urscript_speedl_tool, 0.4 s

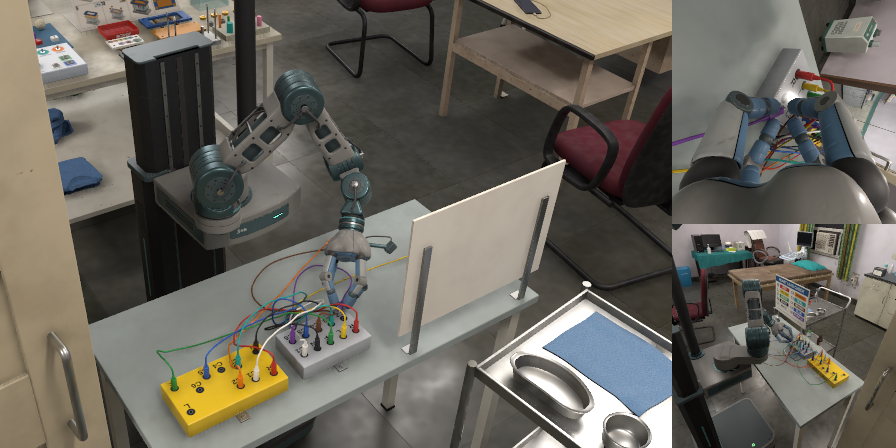R 71 1224 1355, -10 64 -76, -76 -54 -35, 22, tips 0 -21 157, 20 0 157, 0 20 157, -21 0 157. Base. Camera 1289, 3 60 80, 100 -5 0

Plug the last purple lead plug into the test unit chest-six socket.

speedl(in_tool([-0.012, -0.009, 0.002, 0.00, 0.00, 0.00]), a=5)
rq_move(217)
set_thumb([0.000, 0.007, 0.000])
set_index([-0.006, 0.000, 0.000])
set_middle([0.000, -0.007, 0.000])
set_ring([0.006, 0.000, 0.000])
set_base([0.000, 0.000, 0.000])
